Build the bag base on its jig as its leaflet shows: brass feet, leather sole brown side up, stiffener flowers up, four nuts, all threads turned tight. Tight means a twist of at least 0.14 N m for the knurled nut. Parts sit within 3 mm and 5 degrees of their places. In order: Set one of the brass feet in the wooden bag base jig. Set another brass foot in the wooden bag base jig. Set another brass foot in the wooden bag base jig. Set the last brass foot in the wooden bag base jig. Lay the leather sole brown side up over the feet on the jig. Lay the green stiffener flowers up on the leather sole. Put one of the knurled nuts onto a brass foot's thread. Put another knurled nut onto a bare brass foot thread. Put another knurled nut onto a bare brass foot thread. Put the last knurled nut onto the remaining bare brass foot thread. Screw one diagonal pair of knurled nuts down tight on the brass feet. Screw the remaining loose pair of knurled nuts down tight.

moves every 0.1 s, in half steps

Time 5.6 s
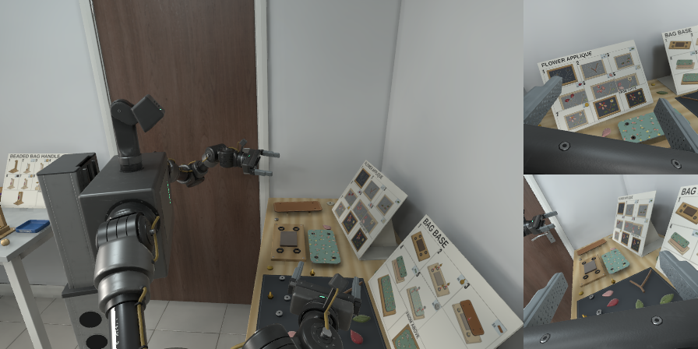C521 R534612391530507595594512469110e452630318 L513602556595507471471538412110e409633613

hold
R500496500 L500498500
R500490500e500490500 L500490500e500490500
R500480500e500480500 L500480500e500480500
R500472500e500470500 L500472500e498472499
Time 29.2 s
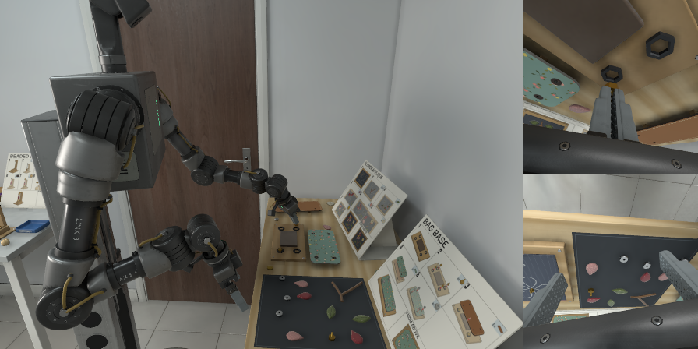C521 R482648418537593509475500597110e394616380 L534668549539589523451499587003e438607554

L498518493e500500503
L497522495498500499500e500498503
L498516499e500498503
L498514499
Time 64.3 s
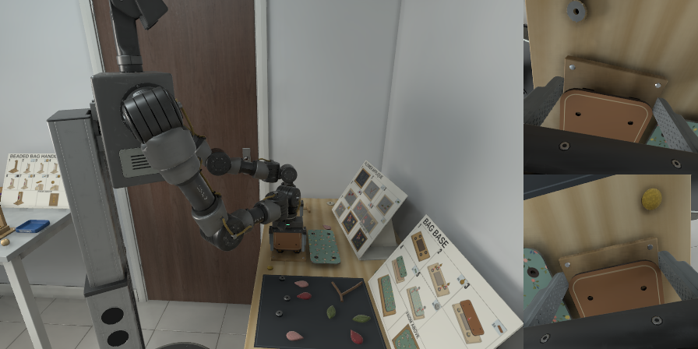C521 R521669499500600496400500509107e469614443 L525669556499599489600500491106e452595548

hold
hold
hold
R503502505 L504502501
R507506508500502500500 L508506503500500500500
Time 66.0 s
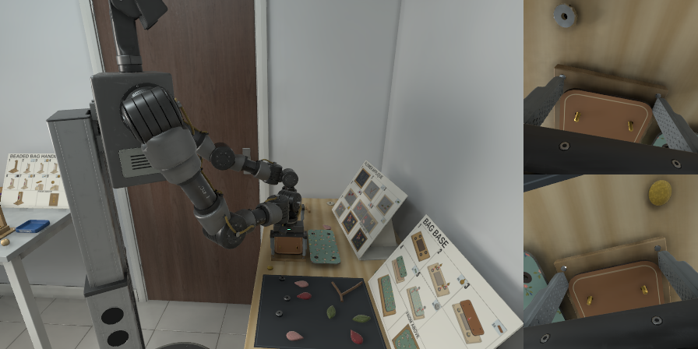C521 R522674499500600495400500509107e471613444 L527675557499599490600500490106e457590550

R500502500501500498510 L500500497499500502510
hold
L500500500500498500500
R500500490 L501500508
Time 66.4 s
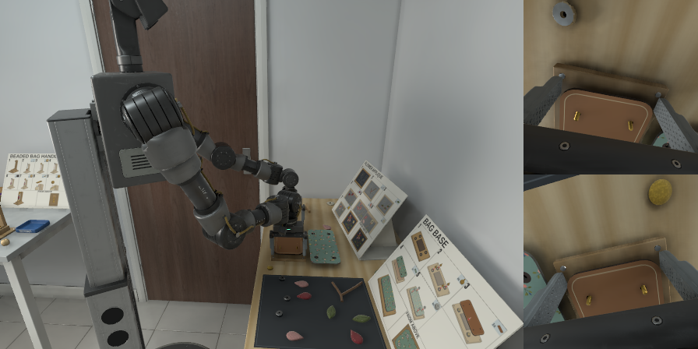C521 R522675500501600496400501509110e470613444 L527675557499599490599500490110e457590550

R500498484 L499498517
R500486484 L500486516
R499474492 L500474510
R498468496 L499470504
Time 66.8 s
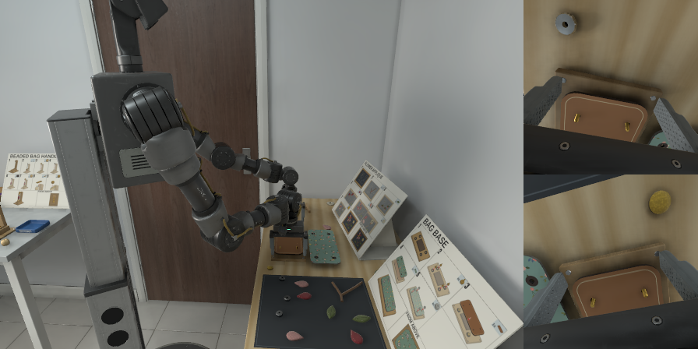C521 R522672497501600496400501510110e469614442 L527672559499599490600500491110e456590551

R498470499 L499470502
R500472500 L500470500
R500476500 L500474500
R501486498 L500484500
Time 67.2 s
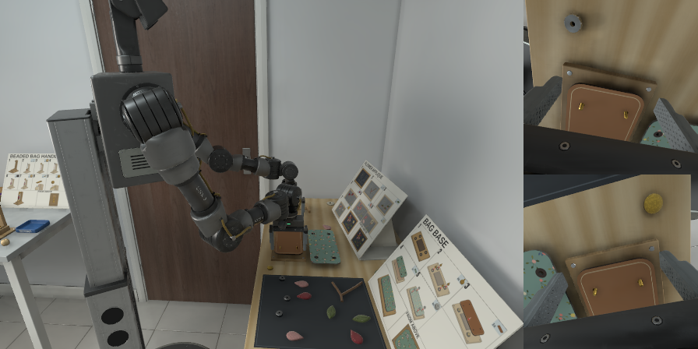C521 R521666497501600496400501509110e468614442 L527667560499599490600500491110e454593550

hold
R500498500 L498498499
hold
hold
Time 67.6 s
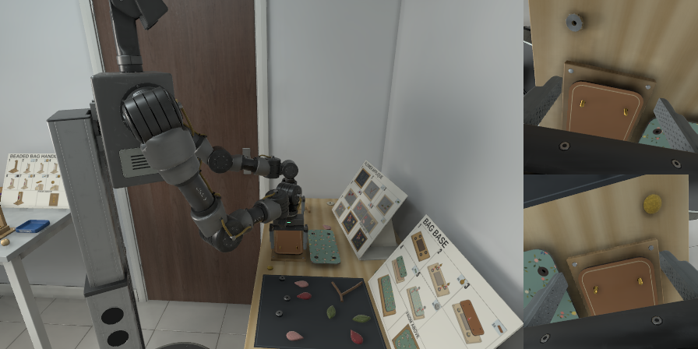C521 R521666497501600496400501509110e468614442 L527666560499599490600500491110e454593549

hold
B501500500
B510500495
B525500488
R504504501 B540499480
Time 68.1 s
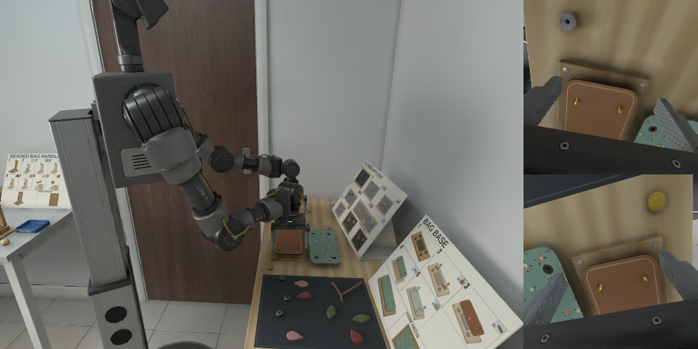C521 R524665497501600496401502511110e472614443 L531664559500599490599499489110e459593551

B548499475
L510508500 B549499475
B541499480
L494494498 B526499487
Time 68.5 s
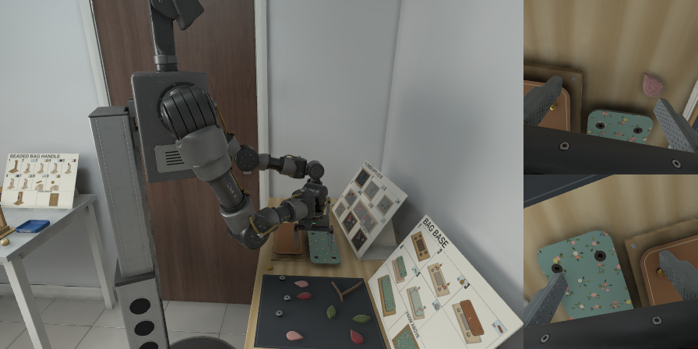C521 R544667496500600496401501516110e488614446 L554667559498599490599500484110e482593554

L488490499
hold
hold
R497496500500500500500
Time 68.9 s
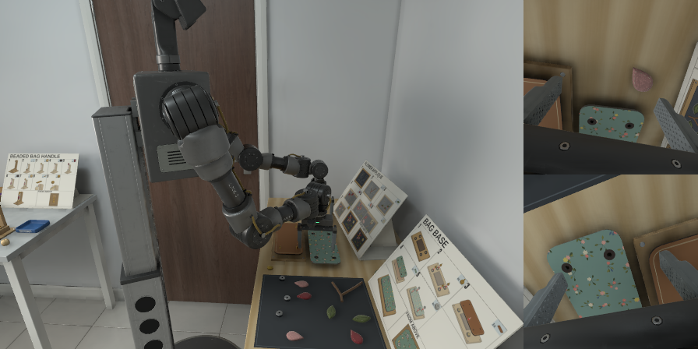C521 R547666495500600496402501518110e490614446 L558666557498599490598500482110e485593554

hold
hold
hold
hold
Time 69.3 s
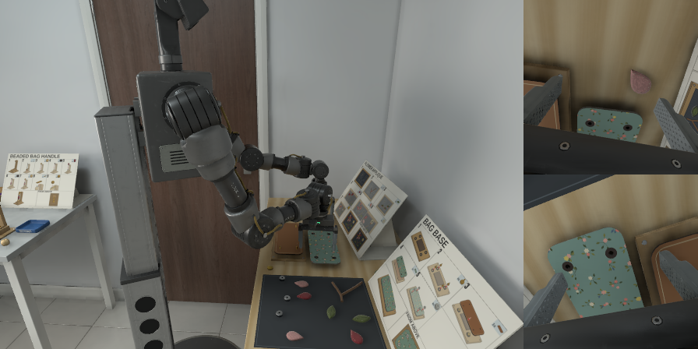C521 R548666496500600496402500518110e490614446 L559666558498599490598500482110e485593554

R503502487503498500500 L497500485501498498500 B500500500
R515508474507494501500 L503508470503494500500
R528516461511490499500 L508516451504490501500
R533518455514488498500 L507518442504488501500
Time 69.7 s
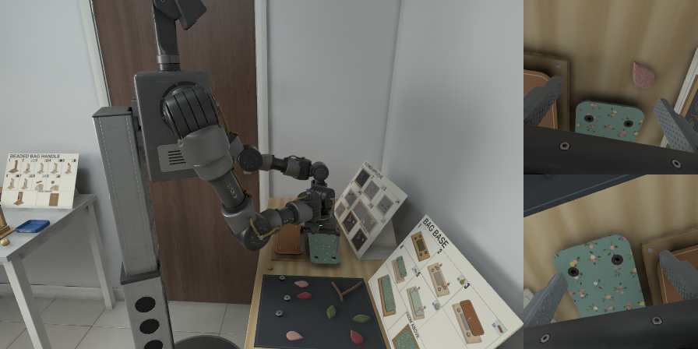C521 R549667493500600499401500515110e489615445 L559667554499600491599500485110e485593551

R527516455511490499500 L505516442504490498500
R520510465508492499500 L501512457503492500500
R511506483506496499500 L500506477
hold
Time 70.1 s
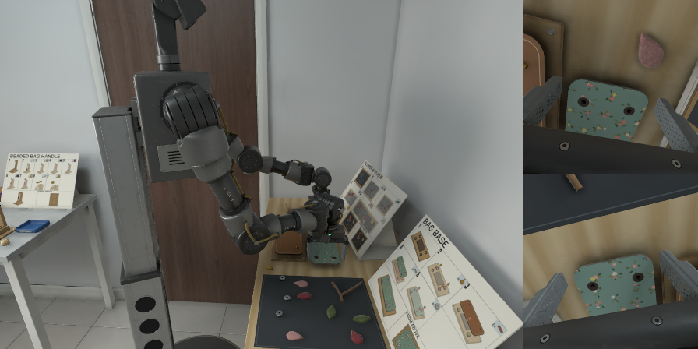C521 R555670484500600507400500508110e488616443 L560670544499600493600500491110e486593547

L502500501
hold
hold
hold
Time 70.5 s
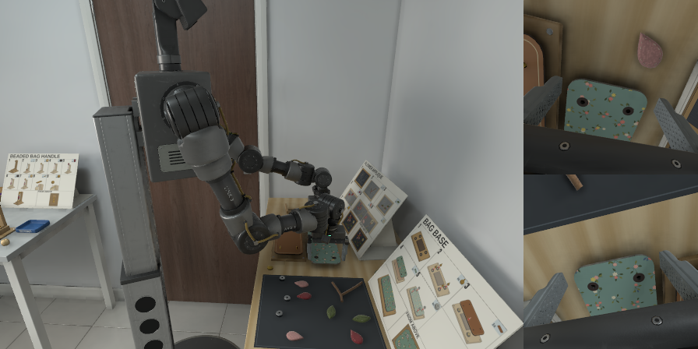C521 R555670485500600507400500509110e487616443 L560670544499600493600500491110e486593547

R501510498 L500512503501500498500
R502522497498500499500 L502524504
R502530497 L501530506
R500528500 L502526501
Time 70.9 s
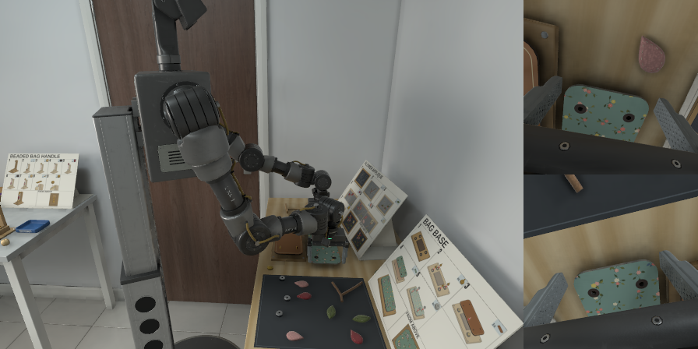C521 R555673484501600506400500509110e488616441 L560673545500600494600500491110e488591547

R499518507 L499520494
R500508510 L500510490
R501502508 L499502492
hold
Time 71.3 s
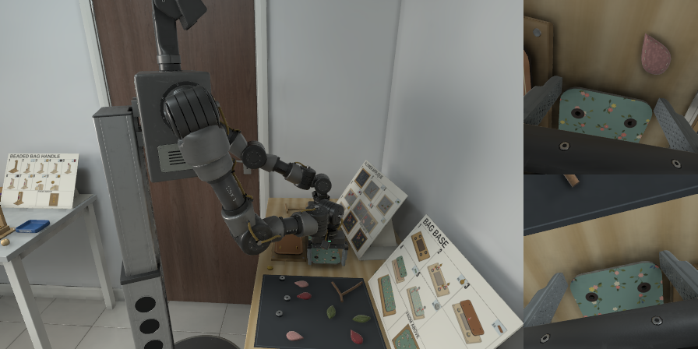C521 R555676486501600506400500509110e489615442 L560676543500600494600500491110e490588547

hold
R500498500500500500496 L500500500500500500496
hold
R500500500500500500496
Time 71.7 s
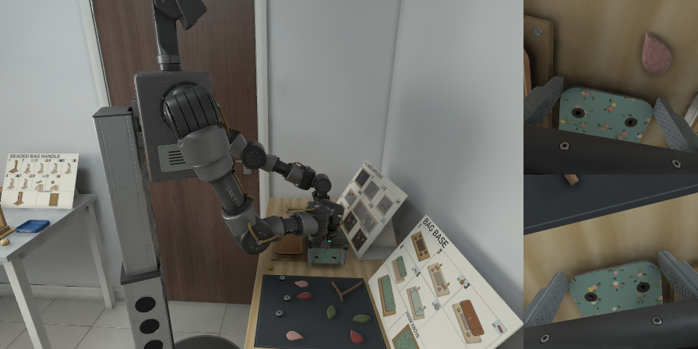C521 R555676486501600506400500509107e489615442 L560676543500600494600500491107e490589547

L500500500500500500496
R498500499500500500496
hold
hold
R500500500
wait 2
R499482502 L500482497
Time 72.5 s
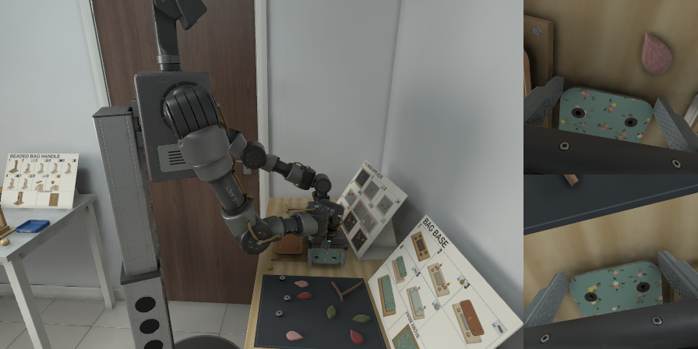C521 R555676486501600506400500509107e489615442 L560676543500600494600500491107e490589547

R495466503 L497466498
R476458511500502500500 L481458505500502500500
R454464520 L459466513
R431478530503502500500 L437480522497502500500
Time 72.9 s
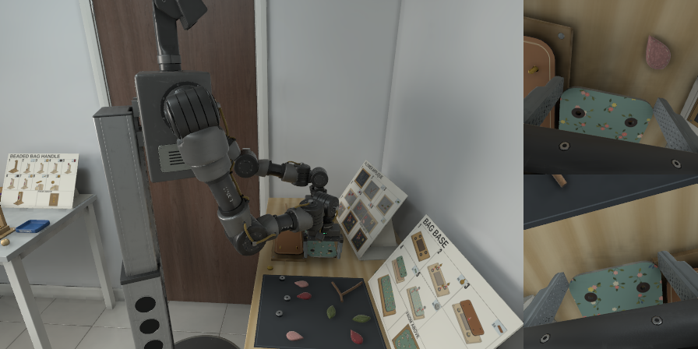C521 R550669488501600506401501510107e485616442 L555669545500600494599500490107e481597547

R417490534503502500500 L422492528497502500500
R413498536 L417500531
R416500536 L415502530
R420500534502498501500 L414502529502498501500
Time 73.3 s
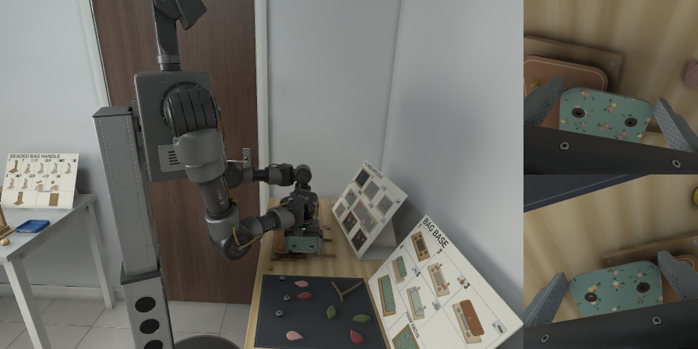C521 R533668494502600506401501511107e475619441 L539668552500600493599499489107e465610546

R427500532502496501500 L418502527502496501500
R439502526502496501500 L431506522
R457506519502496501500 L450508514499496502500
R477504513 L474506507
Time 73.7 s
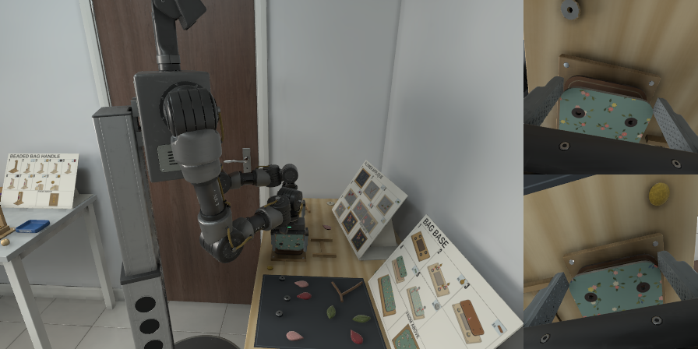C521 R522669498501600506400500509107e469620439 L527669556500600494600500491107e452615545

L492504501
R500500503
hold
hold
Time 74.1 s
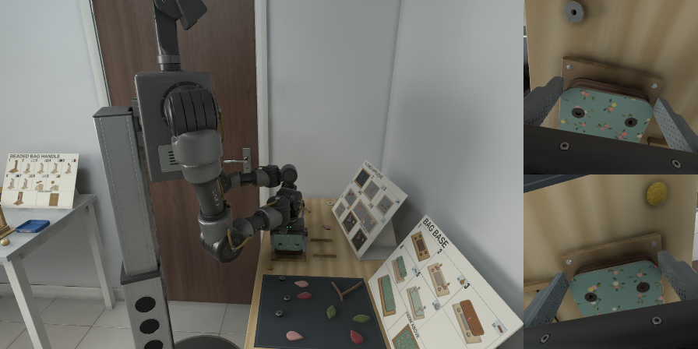C521 R522669499501600506400500509107e469620439 L526669556499600494600500491107e451616545

R499502504 L501504498
R501506506 L503508500
R501508506 L503510500500500500500
R500508503501500498500 L501510498
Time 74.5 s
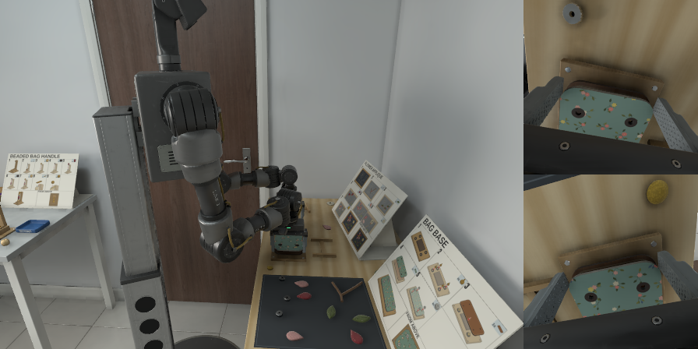C521 R522671499501600506400500509107e469620439 L527671557499600494600500491107e451616545

R500508503 L501510496
R499508502 L500510497
R500510503 L500510497
R500510503 L501512498
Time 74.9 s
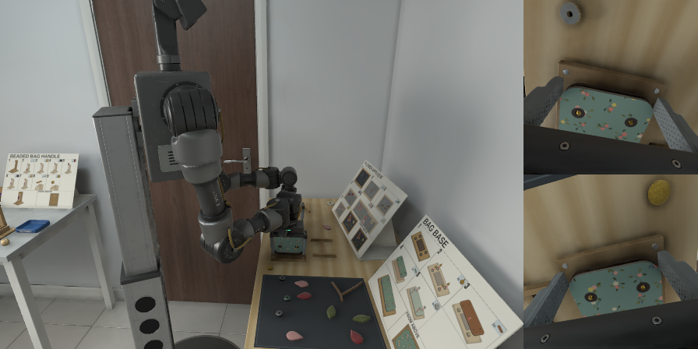C521 R522673499501600506400500509107e469620438 L527673557500600494600500491107e451616546

R500508503
hold
L500502497
hold
hold
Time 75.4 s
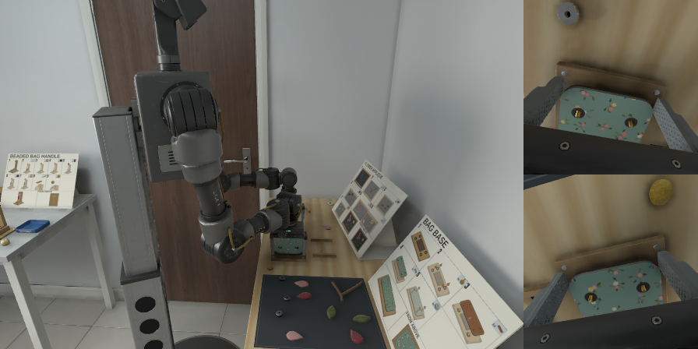C521 R522673499501600506400501509107e470620438 L527673557500600494600499491107e451616546

R500500503502500501510 L500502497499500502510
hold
R500500497 L502502501
R500500487 L501502511
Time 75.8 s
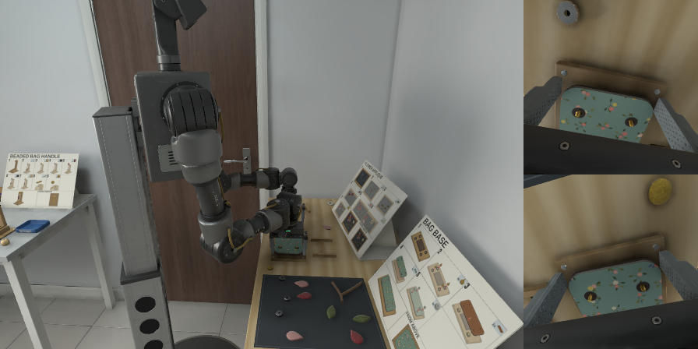C521 R521673499501600507400500509110e469620438 L527673557500600494600500490110e451616546

R501492483 L502494517
R500480487 L502480514
R497466490501502498496 L502466507
R496458486502508497500 L500460503
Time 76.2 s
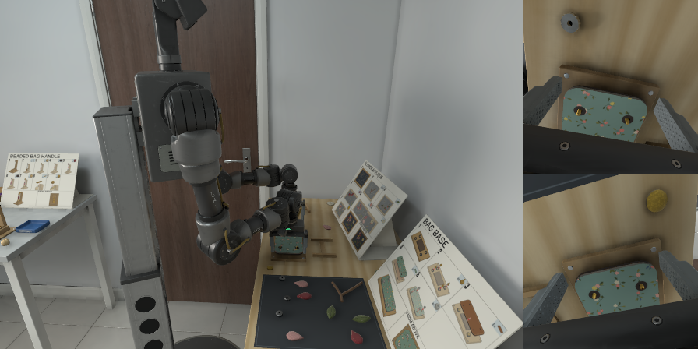C521 R521669496501600507401501510106e467621437 L527669559499600494600500491110e452615546

R492458465507520495500 L497466500
R484468439512538494496 L498482499
R477482419517550491500
R475494409520556490496
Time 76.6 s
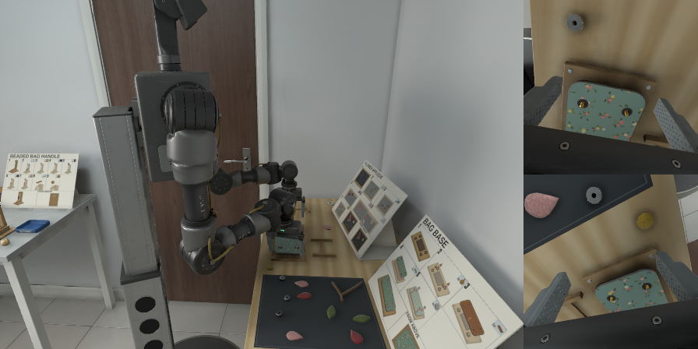C521 R519663486508599514405503532102e456622429 L527666559499600494600500491110e453615545

R476504415522552492500
R481516421522550495496
R486530440517538495500
R490542467508520499496
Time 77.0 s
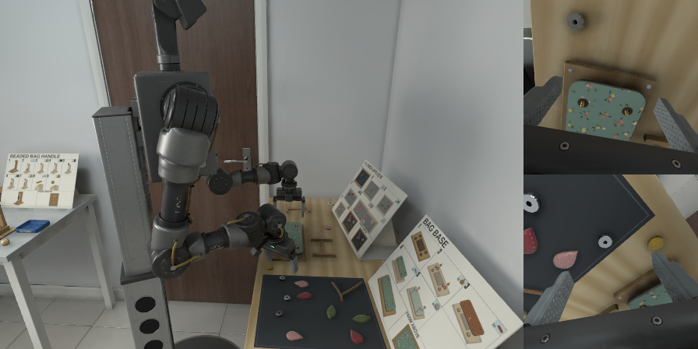C521 R514667470519595524422500563090e436619422 L527666559499600494600500491110e453615545

R497540490501506498500
R501522498500502500496
hold
R498500499500500500496
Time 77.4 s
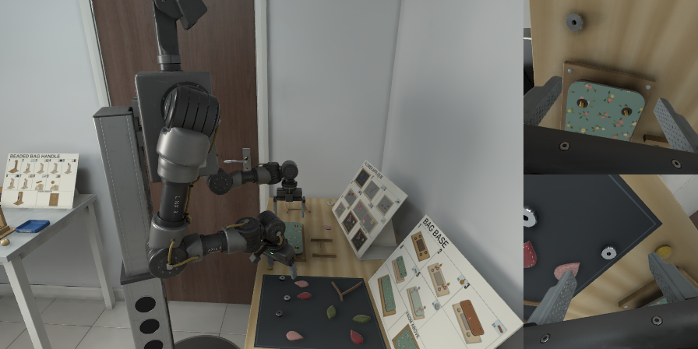C521 R514671469519595524423499564082e434618422 L527666559499600494600500491110e453615545

R497500500
R499500502500500500496
hold
R500500500500500500496
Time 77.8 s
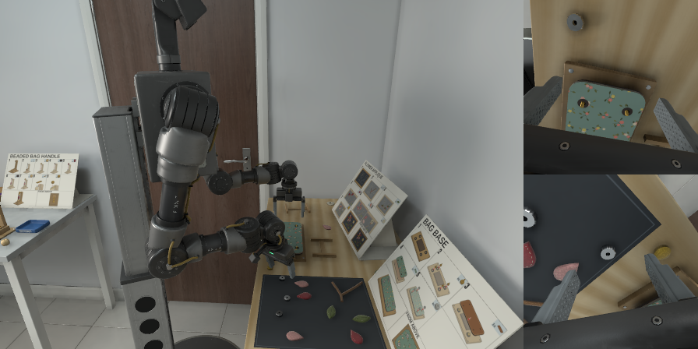C521 R514671469519595524423499564074e434618422 L527666559499600494600500491110e453615545

hold
R500500500500500500496
hold
R500500500500500500496
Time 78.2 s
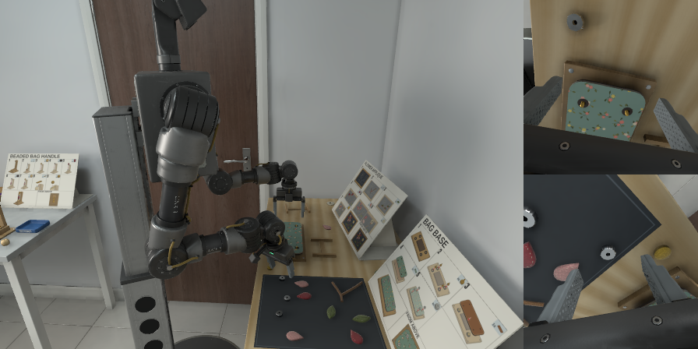C521 R514671469519595524423499564066e434618422 L527666559499600494600500491110e453615545

hold
R501506498500500500468
R504520501
R503532502
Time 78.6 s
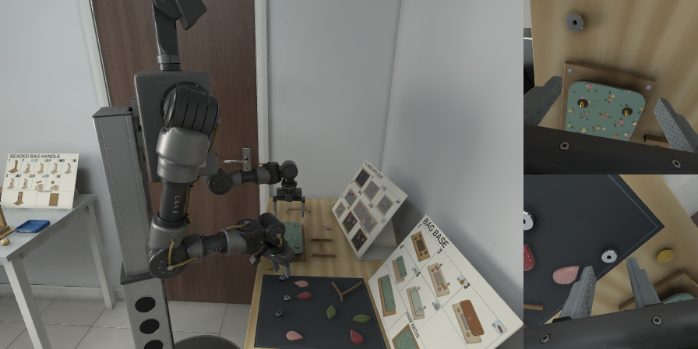C521 R514673470519595524423499564034e434618422 L527666559499600494600500491110e453615545

R503536502
R500528500
R500514500
hold
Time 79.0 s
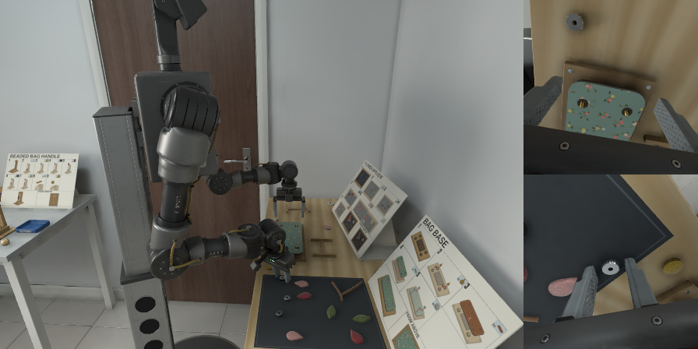C521 R515678470519595524423499564034e435619421 L527666559499600494600500491110e453615545

hold
R500500500498500499466
hold
hold
hold
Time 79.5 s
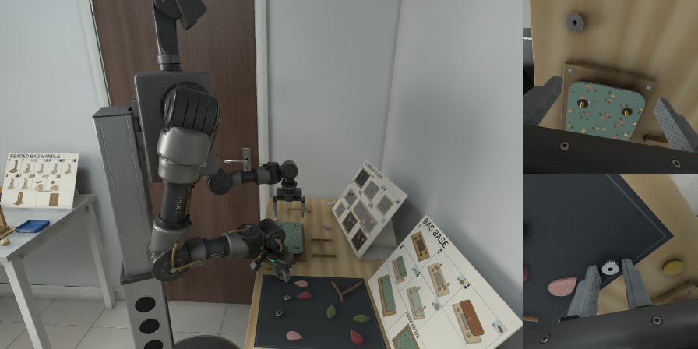C521 R515678470520595523423500564020e436619419 L527666559499600494600500491110e453615545

hold
hold
hold
hold
R500478500
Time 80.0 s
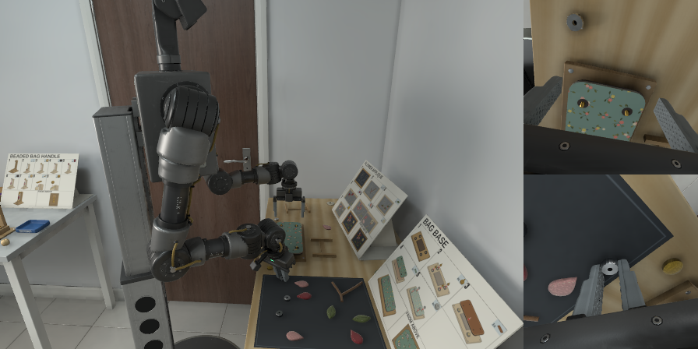C521 R515678470520595523423500564019e436619419 L527666559499600494600500491110e453615545

R499456502
R499432507500498500500
R501426518
R501442554500494500500
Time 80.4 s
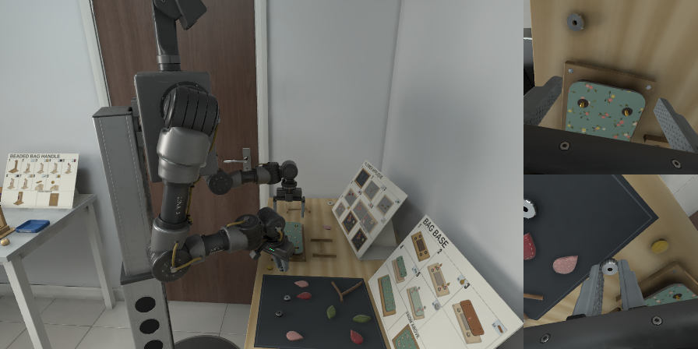C521 R515666471520595523423500563019e437619419 L527666559499600494600500491110e453615545

R499472586502490501500
R498492606502488501500
R499498611502490501500
R498500613500490500500
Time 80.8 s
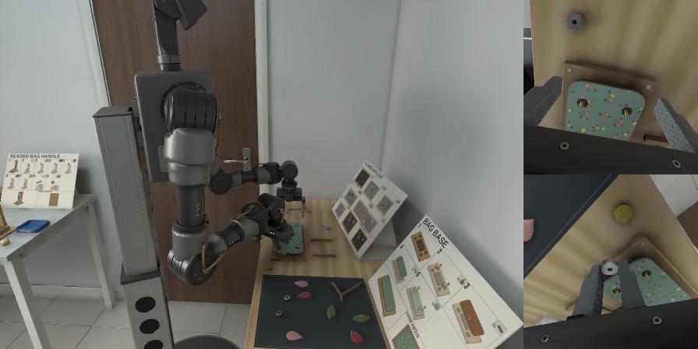C521 R515663490518595524419500558019e454622418 L527666559499600494600500491110e453615545

R497500604500488500500
R496506583502490501500
R498512554502494501500
R499512527
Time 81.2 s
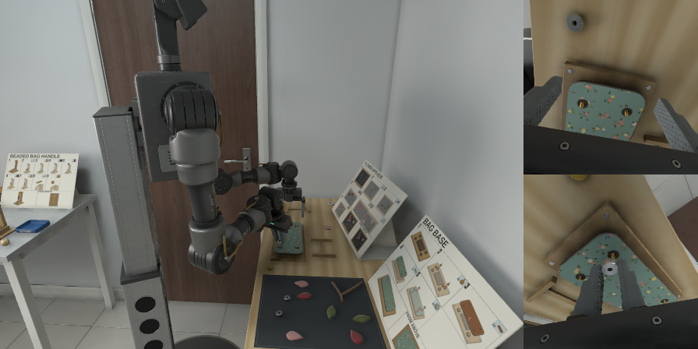C521 R514664507516595525415500553019e464622428 L527666559499600494600500491110e453615545

R500504510
hold
hold
hold
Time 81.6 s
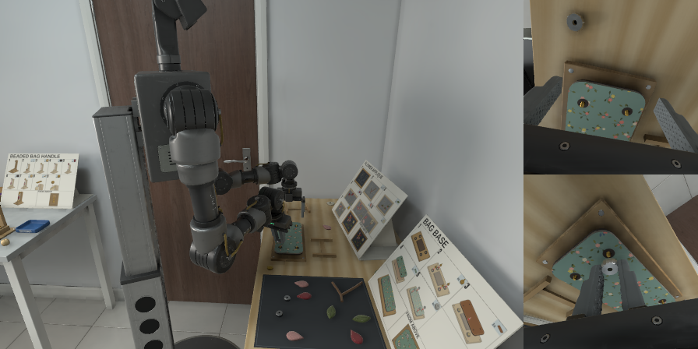C521 R514665508516595526415500553019e464622428 L527666559499600494600500491110e453615545

R502510501
R503518502
R503522502
R502518501
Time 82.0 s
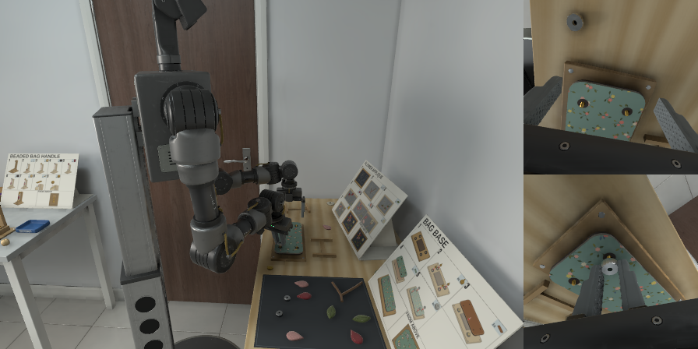C521 R515668508516595526415500553019e464622429 L527666559499600494600500491110e453615545

R502516501
R500512500
R500508500
hold
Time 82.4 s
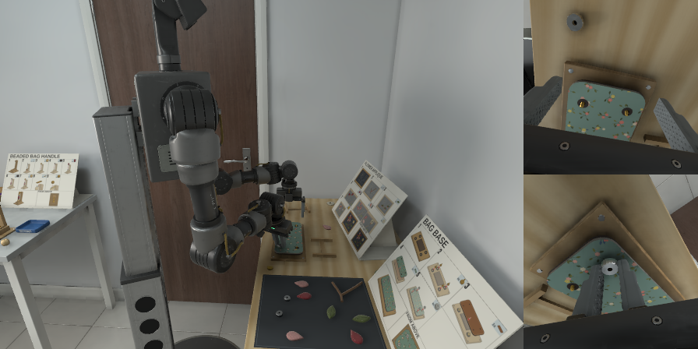C521 R515670509516595526415500553019e464622429 L527666559499600494600500491110e453615545

R500500500498500499500
hold
hold
hold
R500500500500500500511
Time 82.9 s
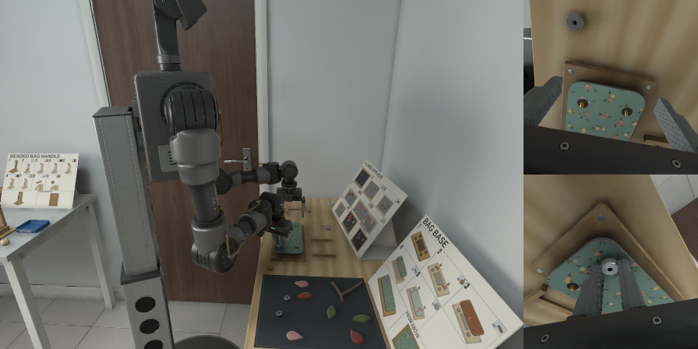C521 R515670509516595525415501553019e465622428 L527666559499600494600500491110e453615545

hold
hold
hold
R500496497
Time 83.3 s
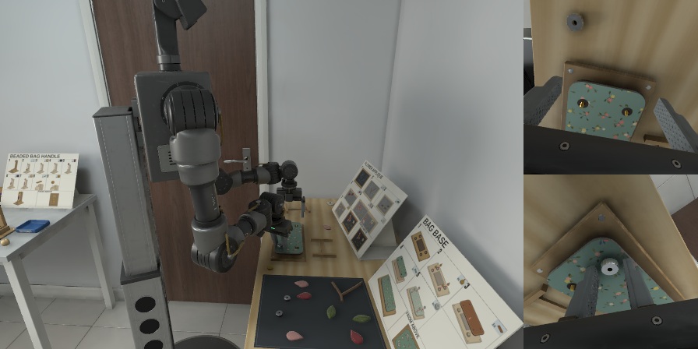C521 R515670509516595525415501553030e465622428 L527666559499600494600500491110e453615545

R501480493500502500500
R500466480500506500500
R502468448500514500500
R501480417499522502500
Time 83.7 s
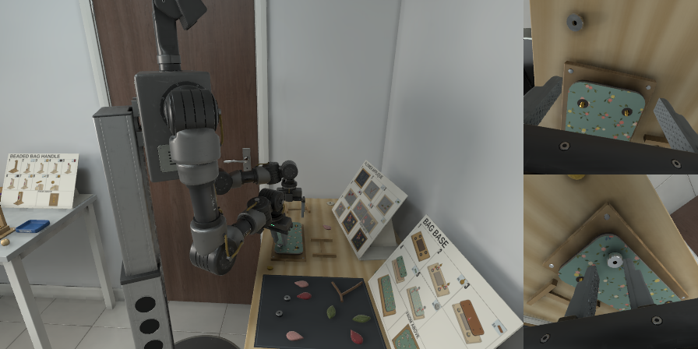C521 R515666506517595525417500555030e464622425 L527666559499600494600500491110e453615545

R503486396499528502500
R504490391499530502503
R505494390499530502500
R504498391499530502500
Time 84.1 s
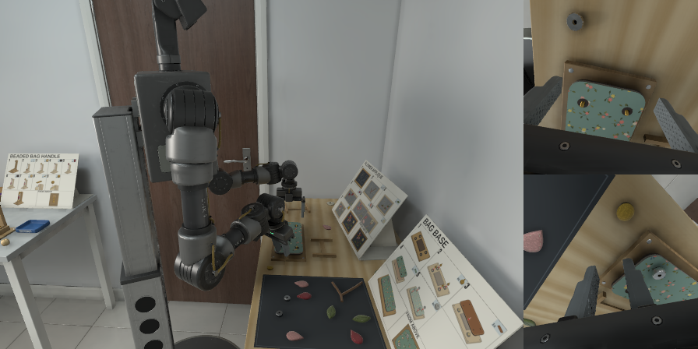C521 R516663485520596521429500570030e457621411 L527666559499600494600500491110e453615545

R503500393497530500500
R504500391498532499500
R504500391498532499500
R504504394501530498500
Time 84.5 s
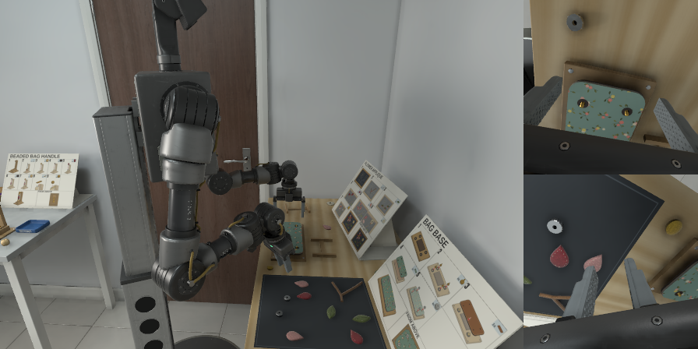C521 R516663461524596515448500585033e446618401 L527666559499600494600500491110e453615545

R505514407501526498500
R504526424501522498500
R503538454498514499500
R502542478
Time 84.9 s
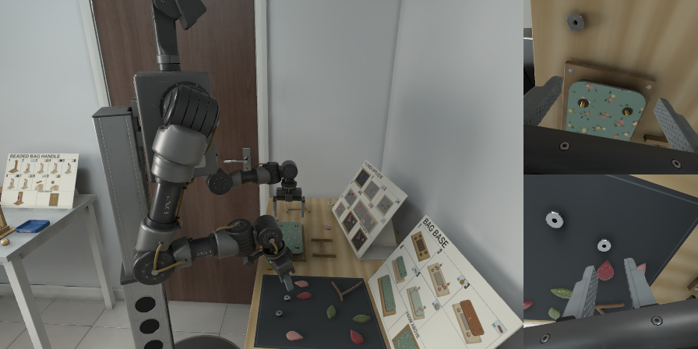C521 R516667446527596512461499592033e428616415 L527666559499600494600500491110e453615545

R503530492
hold
R500502497
hold
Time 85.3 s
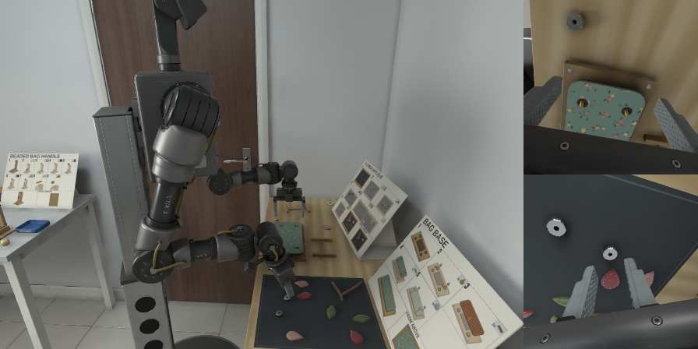C521 R517671445527596511461500592033e428616415 L527666559499600494600500491110e453615545

hold
R502508501
R504524501
R503534502
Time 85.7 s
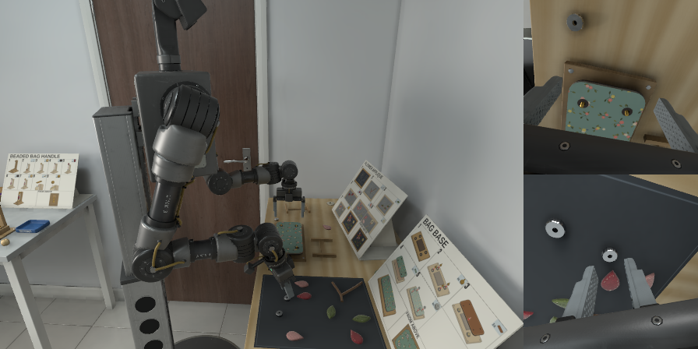C521 R517673445527596511461500592033e428616416 L527666559499600494600500491110e453615545

R502536504
R500526503
R500512500
R501502498500502500500
